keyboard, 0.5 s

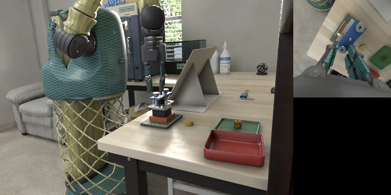R 24 145 782, 0 100 0, 99 0 -17, 30. Camera 1054, -1 23 97, 100 6 0

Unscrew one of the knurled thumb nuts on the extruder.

> f13 s1 e34
